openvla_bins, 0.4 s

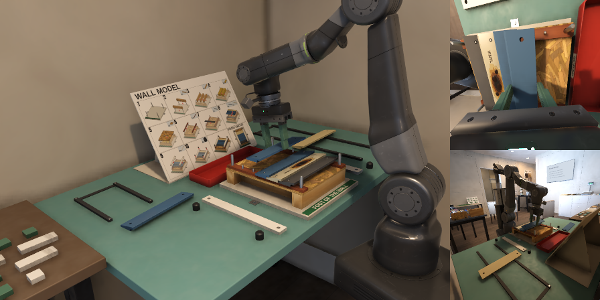R 151 -15 1216, 19 96 23, -70 -3 72, 51. Base. Camera 534, -5 -93 -36

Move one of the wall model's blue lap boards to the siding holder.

174 105 173 128 128 128 92 128 128 128
